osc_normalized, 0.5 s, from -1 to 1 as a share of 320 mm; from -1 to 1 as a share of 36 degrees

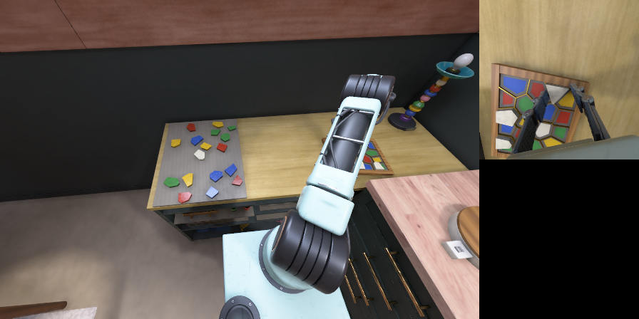R 524 -425 866, 0 0 -100, 94 34 0, 55. Base. Head -6 54. Camera -7 128 1540, 58 -6 -81, -10 -100 0

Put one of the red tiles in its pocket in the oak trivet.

[-0.042, 0.136, 0.092, -0.002, -0.003, 0.084, 0.20, 0.000, 0.000, 0.000, 0.000, 0.000]
